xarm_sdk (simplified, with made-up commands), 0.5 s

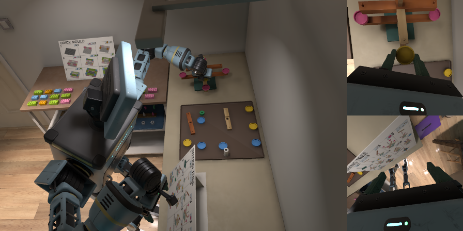R 431 -198 403, 0 0 -100, 0 -100 0, 110. L 289 680 190, -6 50 -86, 100 10 -2, 47. Base. Camera 727 -471 1274, -35 56 -75, 91 39 -12
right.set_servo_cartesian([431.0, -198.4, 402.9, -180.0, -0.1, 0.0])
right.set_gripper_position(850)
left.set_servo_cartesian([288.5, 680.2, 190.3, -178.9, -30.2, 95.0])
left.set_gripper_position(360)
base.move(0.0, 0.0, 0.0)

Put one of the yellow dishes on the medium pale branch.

right.set_servo_cartesian([430.9, -198.8, 403.1, -180.0, -0.1, 0.0])
left.set_servo_cartesian([288.4, 684.7, 194.0, -178.8, -30.4, 95.1])
left.set_gripper_position(301)
